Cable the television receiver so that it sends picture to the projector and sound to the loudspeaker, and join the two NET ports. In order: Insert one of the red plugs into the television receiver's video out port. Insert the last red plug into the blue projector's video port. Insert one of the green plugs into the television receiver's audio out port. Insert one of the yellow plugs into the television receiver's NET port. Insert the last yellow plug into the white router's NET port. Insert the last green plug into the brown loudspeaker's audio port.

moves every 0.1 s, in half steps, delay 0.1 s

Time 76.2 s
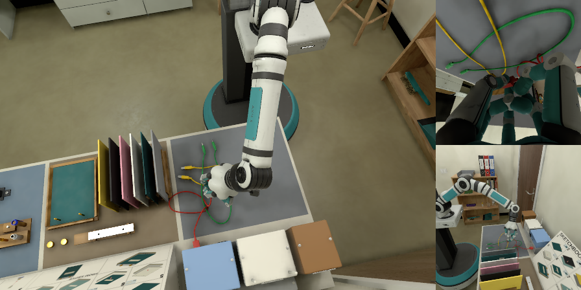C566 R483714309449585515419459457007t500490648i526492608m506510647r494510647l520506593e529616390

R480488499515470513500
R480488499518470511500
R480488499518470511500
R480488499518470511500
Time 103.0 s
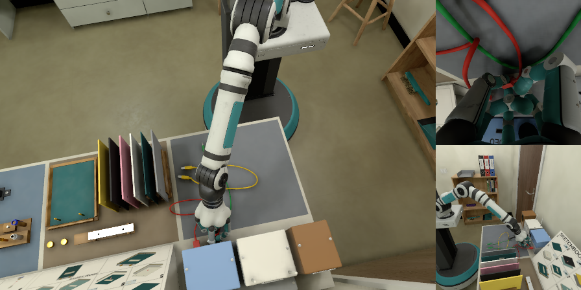C566 R486729271497584446554456428013t500489647i526492608m509513647r490514647l520507593e516624388

hold
Rt500499500
Rt500502501
Rt500505501
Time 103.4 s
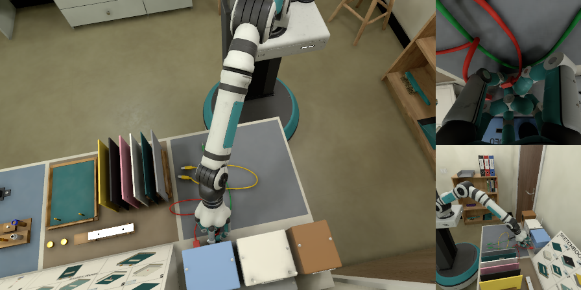C566 R486729271497584446554456428016t500484646i526492608m509513647r491513647l520507593e516624389

Rt500507500
Rt500502500
Rt500498500r499500500
Rt500510495m496493499r505492498
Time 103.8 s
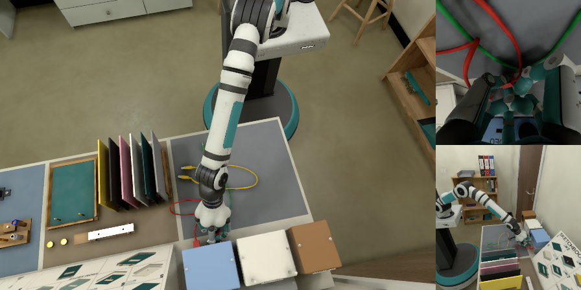C566 R486729271497584446554456428013t500488647i526492608m509513647r491513647l520507593e516624389

Rt500522487m493491496r506491496
Rt500522487m493490495r507490496
Rt500523484m492487492r507487493
Rt500520486m493485491r507485491
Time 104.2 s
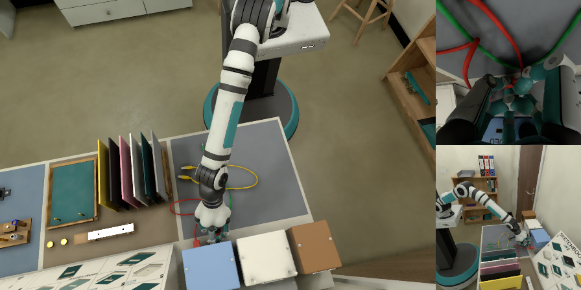C566 R486729271497584446554456428010t500494645i526492608m508514649r492514649l520507593e516624389

Rt500519487m493484491r507484491
hold
hold
hold
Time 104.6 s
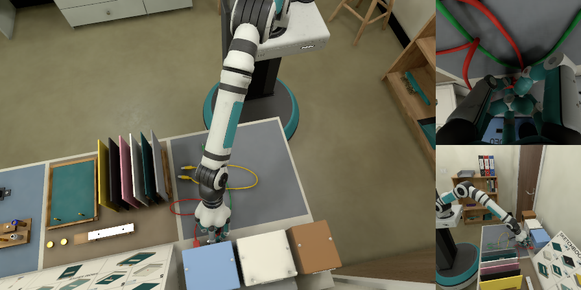C566 R486729271497584446554456428009t500495645i526492608m507514649r493514649l520507593e516624389

hold
R499480512
R497462524
R494456528
R496462524
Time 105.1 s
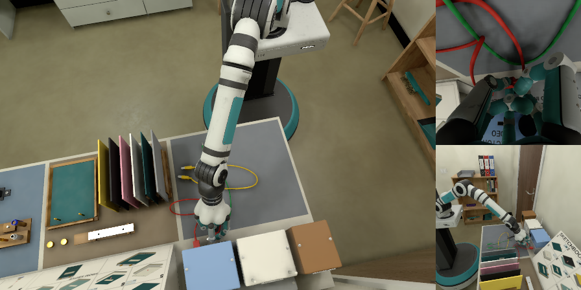C566 R486725274497584446554456428009t500495645i526492608m507514649r493514649l520507593e516620391

R498476514
hold
hold
hold
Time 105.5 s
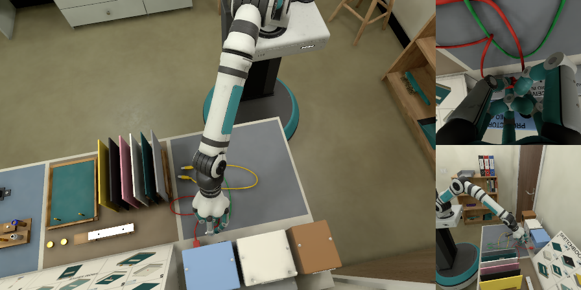C566 R485720277497584446554456428009t500495645i526492608m507514649r493514649l520507593e516616394

R499496502504496507500
R499494502506492516500
R501494502508490523500
R501492502511488528500
